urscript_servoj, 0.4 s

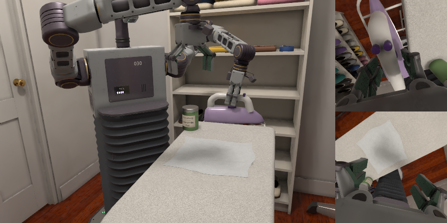R joints 121 7 -92 77 -60 98 -109, 498 100 1171, 0 0 -100, 0 -100 0, 112. L joints 52 135 -57 139 121 -81 51, 226 463 973, -15 -16 -98, 71 -70 1, 60. Torso joints 274. Camera 1228 -286 1283, -89 36 -28, 39 92 -4
servoj([2.1099, 0.1199, -1.6052, 1.3381, -1.0547, 1.7190, -1.8942]) # right
rq_move(0) # right
servoj([0.9081, 2.3541, -0.9934, 2.4216, 2.1072, -1.4084, 0.8972]) # left
rq_move(119) # left
set_torso([0.274])

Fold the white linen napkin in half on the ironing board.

servoj([2.1027, 0.1209, -1.6031, 1.3546, -1.0596, 1.7124, -1.9066]) # right
rq_move(12) # right
servoj([0.9144, 2.3587, -0.9768, 2.4180, 2.1225, -1.4260, 0.8957]) # left
